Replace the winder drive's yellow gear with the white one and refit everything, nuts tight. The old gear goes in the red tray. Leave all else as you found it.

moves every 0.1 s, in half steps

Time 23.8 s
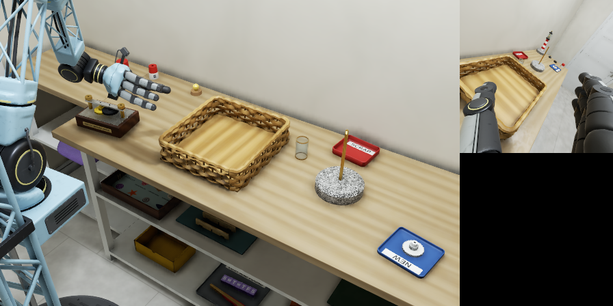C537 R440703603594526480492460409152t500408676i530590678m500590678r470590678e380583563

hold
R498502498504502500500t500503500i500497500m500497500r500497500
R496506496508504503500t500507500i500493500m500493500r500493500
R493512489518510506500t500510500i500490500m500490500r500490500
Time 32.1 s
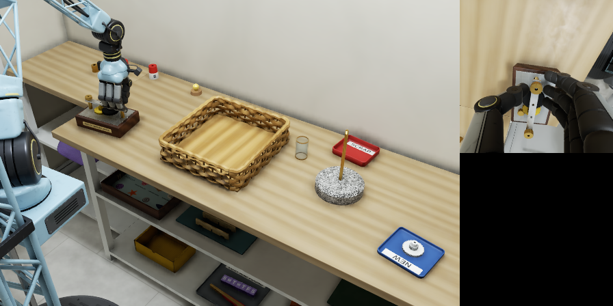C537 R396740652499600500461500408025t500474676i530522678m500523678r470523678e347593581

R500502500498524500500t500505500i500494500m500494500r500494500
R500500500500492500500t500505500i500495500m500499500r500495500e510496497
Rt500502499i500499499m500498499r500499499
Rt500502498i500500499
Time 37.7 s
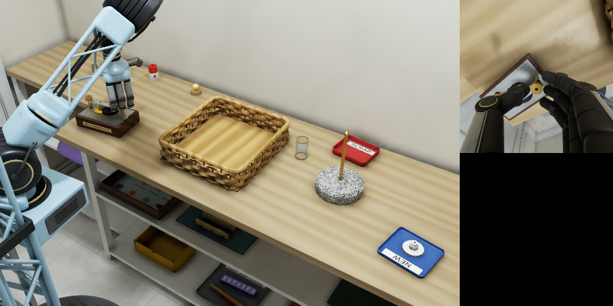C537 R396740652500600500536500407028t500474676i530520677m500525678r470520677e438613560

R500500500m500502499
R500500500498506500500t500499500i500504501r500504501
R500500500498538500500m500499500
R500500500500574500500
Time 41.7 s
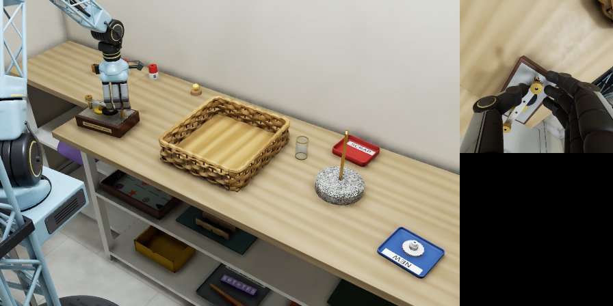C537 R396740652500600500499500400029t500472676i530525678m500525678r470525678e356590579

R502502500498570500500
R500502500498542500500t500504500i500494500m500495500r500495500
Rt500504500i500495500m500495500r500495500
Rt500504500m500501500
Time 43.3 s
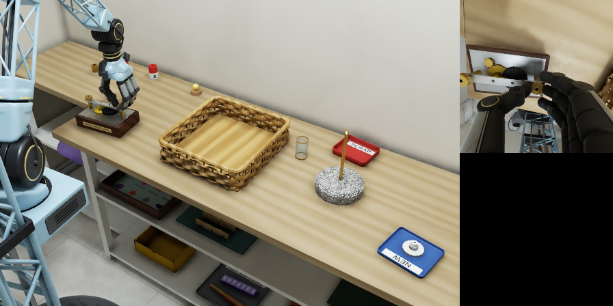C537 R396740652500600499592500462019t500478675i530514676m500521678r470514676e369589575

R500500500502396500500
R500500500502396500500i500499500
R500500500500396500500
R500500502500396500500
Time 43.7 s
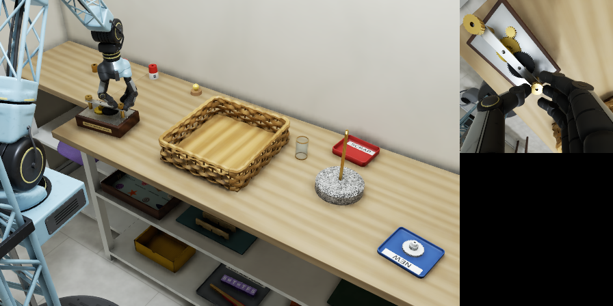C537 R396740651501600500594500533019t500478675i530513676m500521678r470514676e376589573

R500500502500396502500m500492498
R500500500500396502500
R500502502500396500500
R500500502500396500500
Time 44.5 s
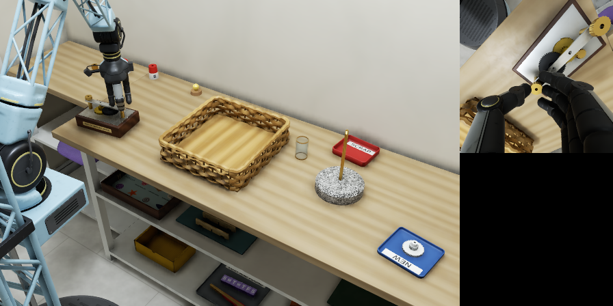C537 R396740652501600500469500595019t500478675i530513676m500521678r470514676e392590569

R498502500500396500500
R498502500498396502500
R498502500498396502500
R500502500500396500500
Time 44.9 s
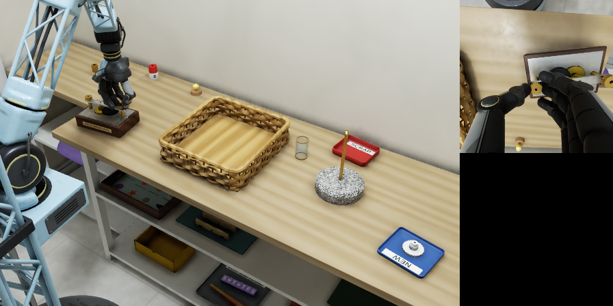C537 R396740652500600500414500550019t500478675i530513676m500520679r470514676e403593567

R498502500500396500500
R498502500500396500500r500499500
R500502500500396500500
R498502500500396500500
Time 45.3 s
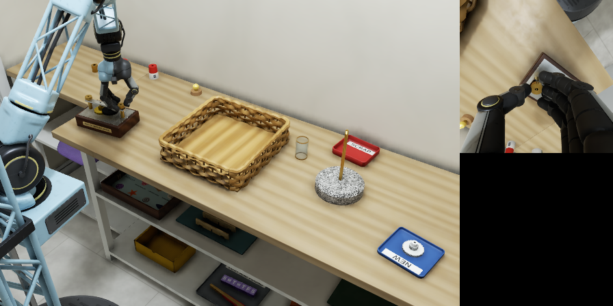C537 R396740652500600500401500489019t500478675i530513676m500521679r470513676e412596565

R498502500500396500500
R500502500500396502500
R500502498500396500500m500492497
R500502500500396500500e557536491
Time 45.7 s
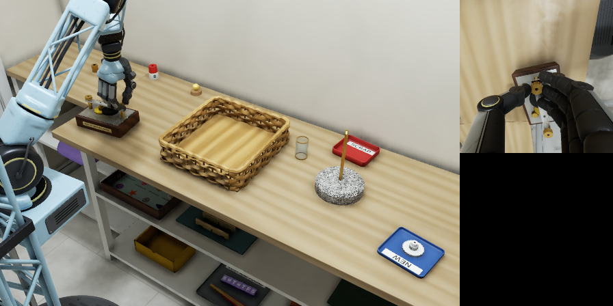C537 R396740652500600500433500426019t500478675i530513676m500521679r470513676e422602563

R498502500500398500500
R500502498500400500500
R500502500500402500500
R500502500500404500500t500505498m500493498
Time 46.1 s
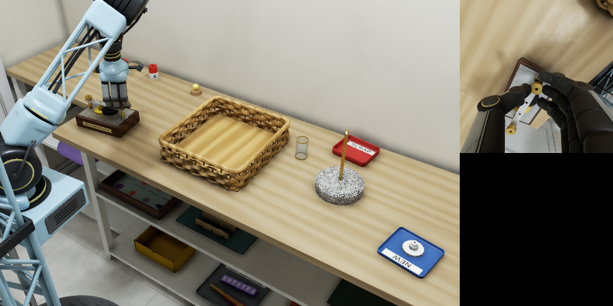C537 R396740652500600500506500400019t500479675i530513676m500521678r470513676e432609561

R500502500500424500500t500502499m500497499
R500502500500452500500t500499500m500500501
R500502500500478500500i500501500m500501500r500501500
R502502500500492500500t500499500i500502500r500502500
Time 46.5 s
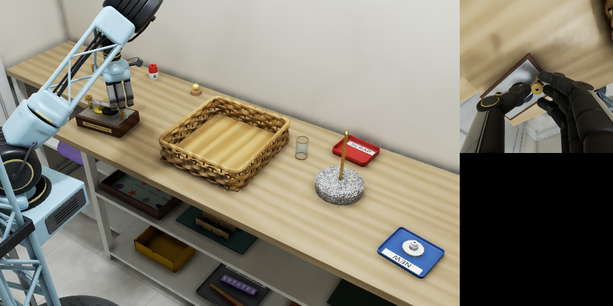C537 R396740652500600500535500406021t500478675i530513676m500523679r470513676e438613561

Rt500498500m500501499
Rt500497500i500504500m500502499r500504500
Rt500494500i500508500m500505499r500508500
Ri500509501m500504500r500509501
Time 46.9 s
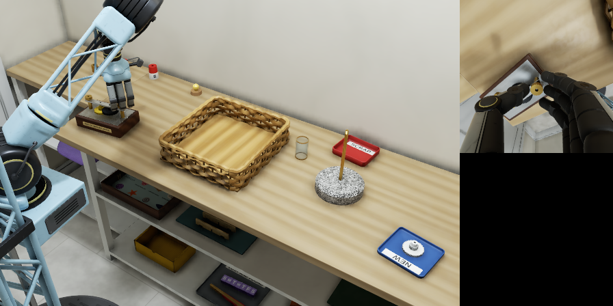C537 R396740652500600500536500407028t500474675i530518676m500526678r470519676e438614561

Rt500497500i500508501m500501500r500508501
R498500500500514500500i500505501r500505501e498498500
R498500500500550500500i500503501r500503501
R500500498500582500500
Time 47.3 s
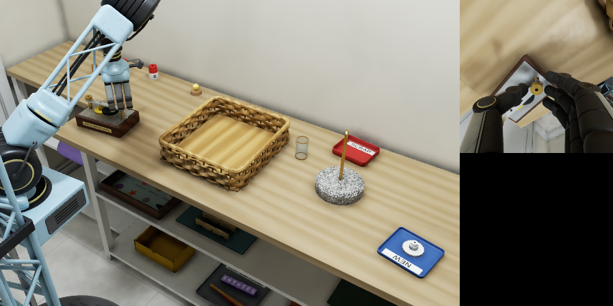C537 R396740652500600500515500401031t500472676i530525677m500526678r470525678e436612561

R500498500500598500500
R500500500500600500500
R500500500500600500500
R500500500500602500500
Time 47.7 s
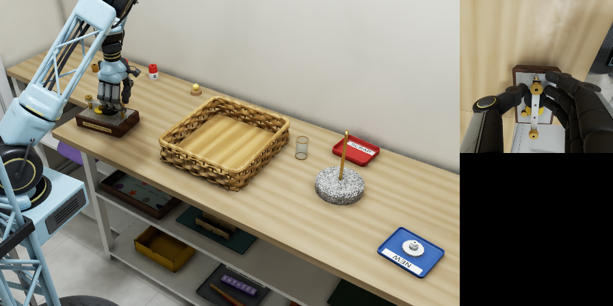C537 R396740652500600500448500415030t500472676i530525678m500526678r470525678e426604562

R500498500500604500500
R500500500500604500500e455474510
R500500500500604500500
R500500498500604500500
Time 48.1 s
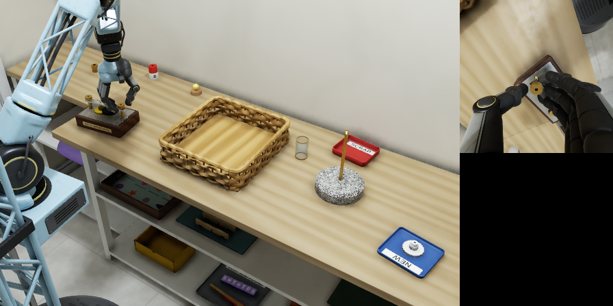C537 R396740652500600500404500471030t500472676i530525678m500526678r470525678e416598564

R500500500500604500500
R498500500500602500500
R500500500500602502500
R500500500500604502500
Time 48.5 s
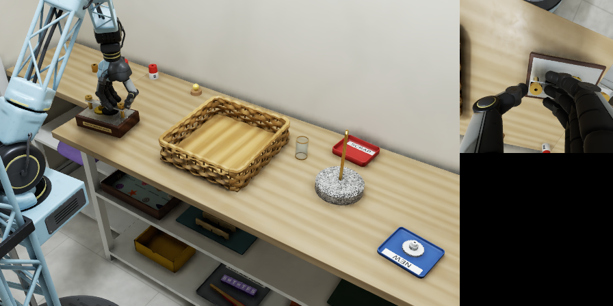C537 R396740652500600500409500542030t500472676i530525678m500526678r470525678e406594566

R500500500500604500500
R500500500500604500500
R498500498500604500500
R500500498500604500500
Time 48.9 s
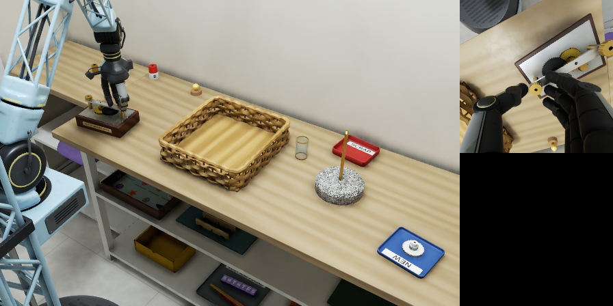C537 R396740652500600500461500592030t500472676i530525678m500526678r470525678e396591568

R500500500498602500500
R500500500500602500500
R500500500500604500500
R500500498500604500500
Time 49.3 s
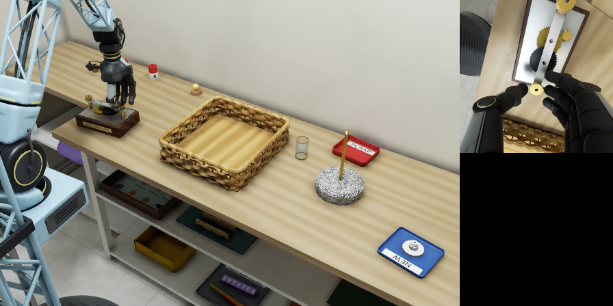C537 R396740652500600500523500597030t500472676i530525678m500526678r470525678e388589570

R500500500500604500500
R500502500500604500500e465498509
R498500500500604500500
R500500500500602500500
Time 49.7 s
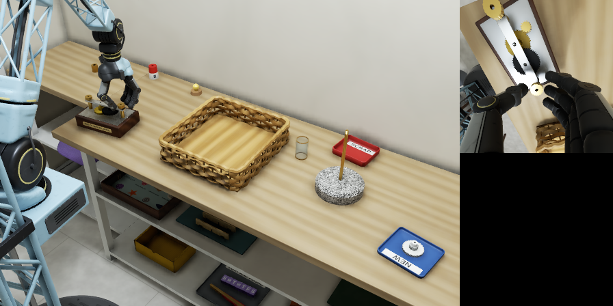C537 R396740652500600500587500550030t500472676i530525678m500526678r470525678e380589572

R500500500500602500500
R500500498500604500500
R502500498498604500500
R500500500498604500500
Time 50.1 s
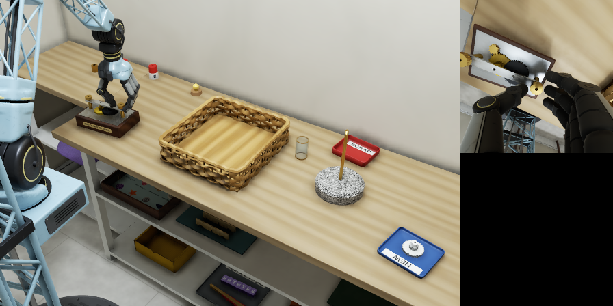C537 R396740652499600500598501480030t500472676i530525678m500526678r470525678e372588574

R500502500500604498500
R500502500500604498500
R500500500500602500500
R500500500500602500500
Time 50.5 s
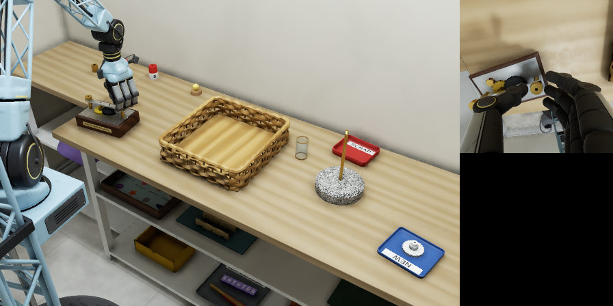C537 R396740652500600500567500426030t500472676i530525678m500526678r470525678e363589577

R500500500500604500500e463506511
R498500500500604498500
R500500500500598500500t500502500i500498500m500497500r500498500
R500502500500584500500t500506500i500496500m500495500r500495500
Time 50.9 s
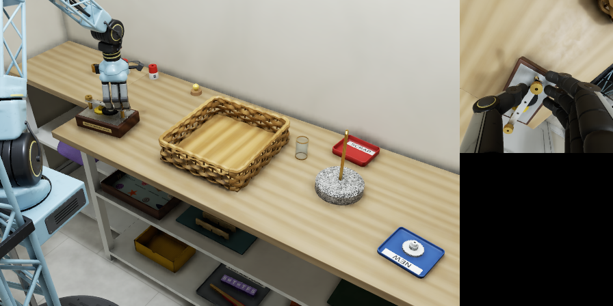C537 R396740652500600500494500400029t500472676i530525678m500525678r470525678e355591579

R500502500500562500500t500509500
R500502500500532500500t500504500i500496500m500495500r500495500
Rt500499500i500496500m500499500r500495500
Ri500496500
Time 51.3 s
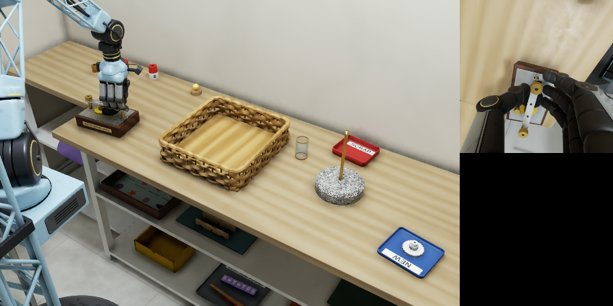C537 R396740652500600500473500404023t500475676i530520678m500522679r470519678e352592580

Rt500502499i500501500m500498499r500501500
R500500500498496500500t500506499i500501500m500497499r500500499
R500500500498468500500t500508498i500499499m500495499r500499499
R500500500500428500500
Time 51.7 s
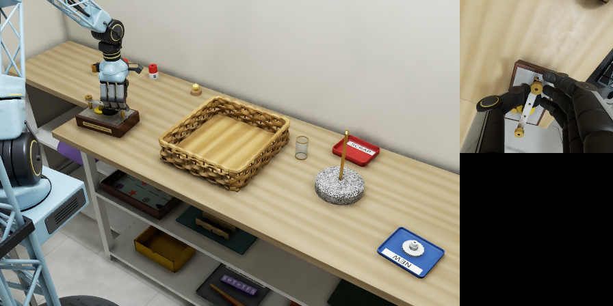C537 R396740652500600499481499402022t500477676i530520678m500522678r470518677e353592580

R500500498502402500500
R502500498500396500500
R500500498500396500500m500494498
R500500500500396500500
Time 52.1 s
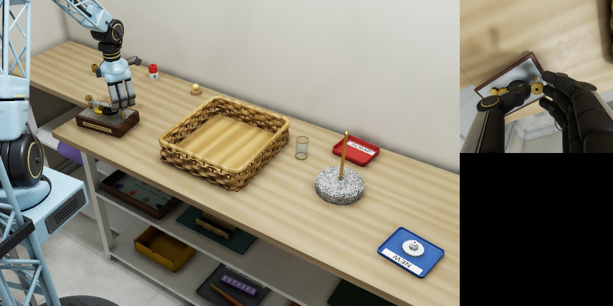C537 R396740652500600500556500417021t500478676i530518677m500522679r470517677e360590578

R502500500500396500500
R502500500500396500500
R500500500500396500500e549496486
R500500500500396502500
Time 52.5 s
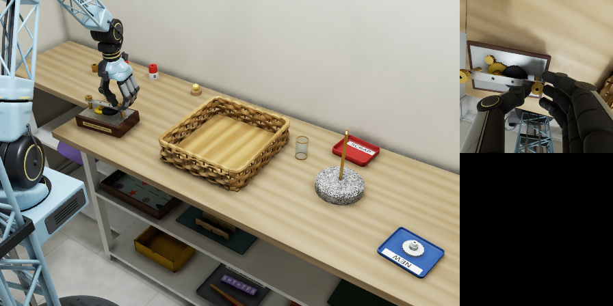C537 R396740652501600500597499476021t500478675i530518677m500522679r470517677e369589575

R502500500500396502500
R502500500500396500500
R500500500500396500500
R500500502500396500500
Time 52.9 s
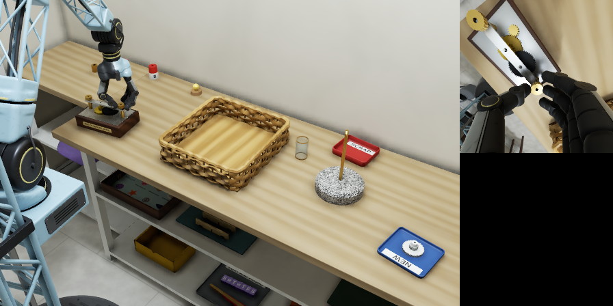C537 R396740651501600500589500546021t500478675i530518677m500522678r470517677e377588573

R500500502500396502500
R500500500500396502500
R502502500500396500500
R502502500500396500500
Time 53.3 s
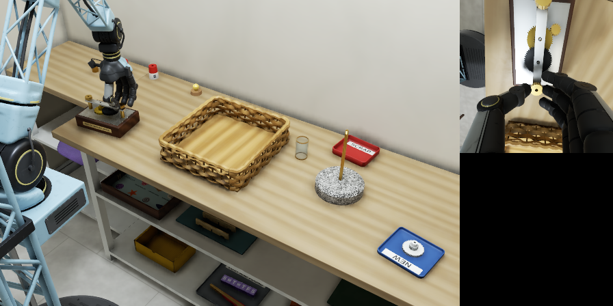C537 R396740652500600500544500590020t500478675i530518677m500521678r470517677e385589571

R502500500500396500500
R502500500500396502500
R500502500500396500500
R500502502500396500500
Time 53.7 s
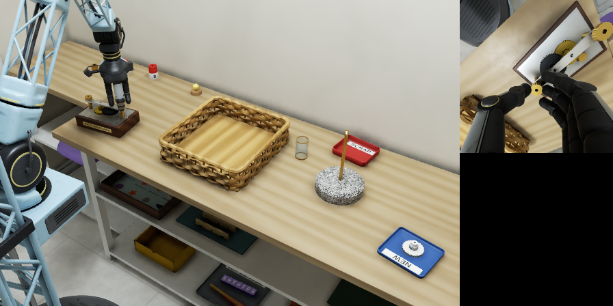C537 R396740651500600500464500593019t500478675i530518677m500521678r470517677e393590569

R500500502500396500500
R502502502500396502500
R500502502500396500500e555518489
R500500502500396500500
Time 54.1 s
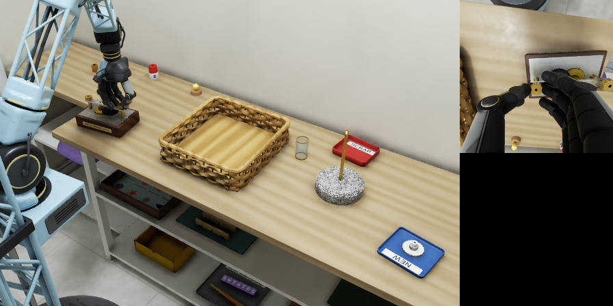C537 R396740652500600500411500546019t500478675i530518677m500521678r470517677e403593567

R500502500500396500500
R500502502500396500500
R498502500500396500500
R498502500500396500500
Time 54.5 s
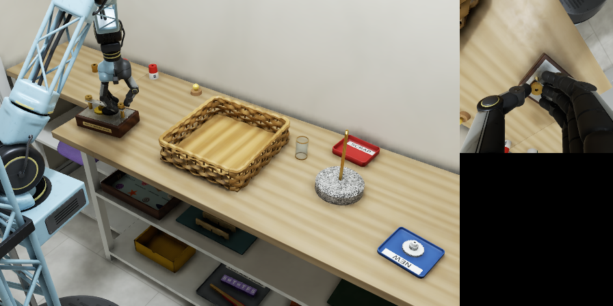C537 R396740652501600500403501475019t500478675i530518677m500521678r470517677e413597565

R498502500500396500500
R498502500500396500500
R498502500500396500500
R498502500500398500500
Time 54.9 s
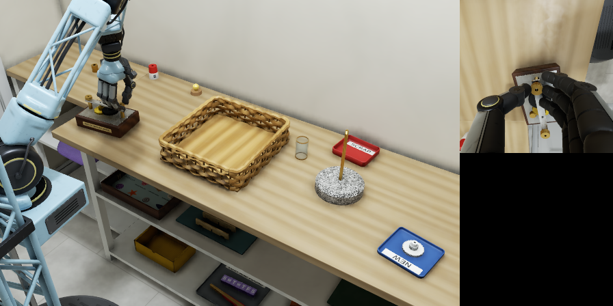C537 R396740652501600500437501422019t500478675i530518677m500521678r470517677e423602563

R498502500500400500500
R498502500498400500500e557542493
R498502500498400500500
R500502500500408500500t500503499m500497499
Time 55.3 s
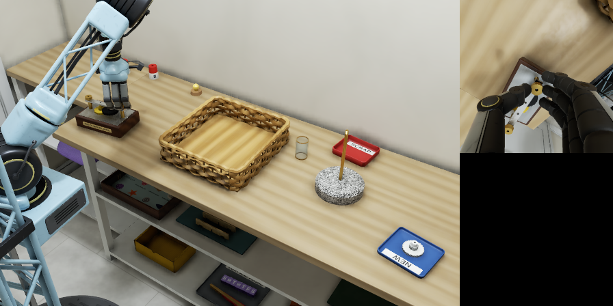C537 R396740652500600500502500400019t500478675i530518677m500521678r470517677e434610561

R500502500500432500500t500501500m500499500
R500502498500460500500t500499500i500501500m500501500r500501500
R500502500500482500500t500499500
Rt500498500i500502500m500501500r500502500
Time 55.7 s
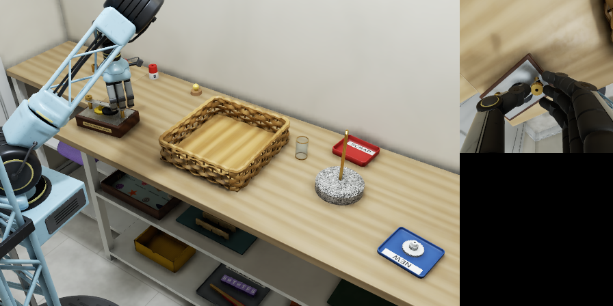C537 R396740652500600500536500407022t500477675i530518677m500523678r470518677e438614561

Ri500502500m500501500r500502500
Rt500496500i500504500m500503500r500504500
Rt500497500
Ri500503501r500504501
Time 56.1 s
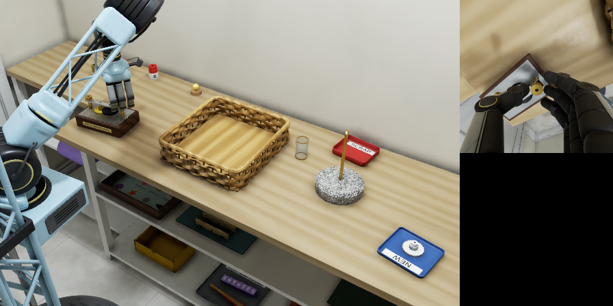C537 R396740652500600500536500407028t500474676i530522677m500525678r470521677e438614561

R500500500500502500500t500498500i500503501r500504501
R500500498500528502500
R500500498500566502500i500502500
R500500500500592500500
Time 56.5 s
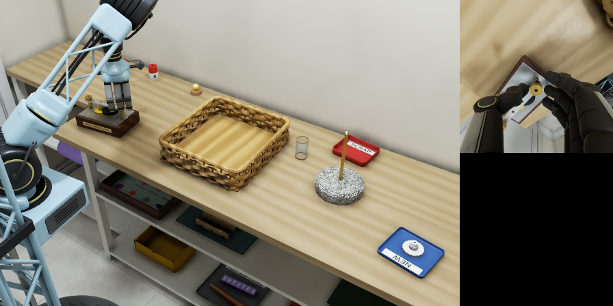C537 R396740652500600500516500401029t500473676i530524678m500526678r470524678e436612561

R498500502500598500500i500501500r500501500
R498500500500600500500e453466508
R500500498500602500500
R500500498498602500500
